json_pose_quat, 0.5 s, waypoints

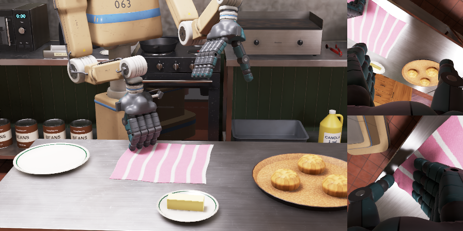R 420 -223 928, 2 1 -100, 99 -11 2, 43, tips 0 -39 180, 43 29 184, 14 29 184, -14 29 184, -43 29 184. L 624 8 1169, 19 -25 -95, 30 94 -19, 156, tips 0 97 180, 43 -93 183, 14 -93 183, -14 -93 183, -43 -93 183. Camera 1706 -1188 1592, -70 62 -34, 67 75 -1
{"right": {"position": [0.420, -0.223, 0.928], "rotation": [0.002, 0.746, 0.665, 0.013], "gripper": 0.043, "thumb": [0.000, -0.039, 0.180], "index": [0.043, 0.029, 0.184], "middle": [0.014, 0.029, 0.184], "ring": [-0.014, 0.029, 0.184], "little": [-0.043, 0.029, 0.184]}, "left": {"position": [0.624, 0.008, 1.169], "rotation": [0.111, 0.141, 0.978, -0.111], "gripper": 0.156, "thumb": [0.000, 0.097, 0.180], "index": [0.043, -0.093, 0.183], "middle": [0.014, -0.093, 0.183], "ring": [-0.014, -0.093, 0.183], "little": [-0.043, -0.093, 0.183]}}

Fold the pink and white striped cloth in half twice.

{"right": {"position": [0.427, -0.224, 0.925], "rotation": [0.006, 0.746, 0.666, 0.018], "gripper": 0.028, "thumb": [0.000, -0.033, 0.180], "index": [0.043, 0.020, 0.184], "middle": [0.014, 0.020, 0.184], "ring": [-0.014, 0.020, 0.184], "little": [-0.043, 0.020, 0.184]}, "left": {"position": [0.623, 0.008, 1.169]}}
